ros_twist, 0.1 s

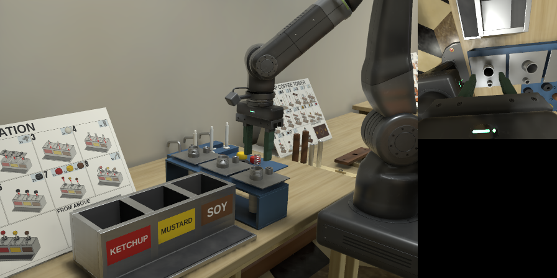R 323 156 171, 0 0 -100, 100 -6 0, 52. Base. Camera -300 997 503, 66 -70 -28, -73 -69 1

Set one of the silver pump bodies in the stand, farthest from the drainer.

twist: {linear: {x: 0.013, y: -0.001, z: -0.139}, angular: {x: 0.07, y: 0.10, z: 0.01}}
gripper: {position: 0.052}
cmd_vel: {linear: {x: 0.000, y: 0.000}, angular: {z: 0.00}}
